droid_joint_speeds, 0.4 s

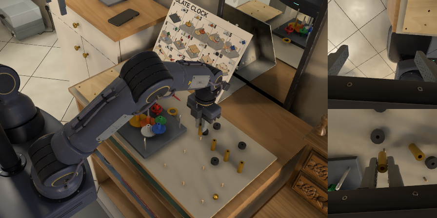R joints 8 39 4 84 -27 58 10, 536 -274 77, 0 0 -100, 1 -100 0, 15. L joints 7 -2 4 88 -20 92 -4, 364 339 338, 0 0 -100, 0 -100 0, 110. Torso joints 480. Base. Camera -46 -748 914, 46 53 -71, 76 -65 1

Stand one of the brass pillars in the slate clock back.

[-0.44, -0.08, 0.04, 0.09, 0.03, 0.16, 0.44, 1.00, 0.00, 0.00, 0.00, 0.00, 0.00, 0.00, 0.00, 0.00, 0.000, 0.000, 0.000, 0.000]
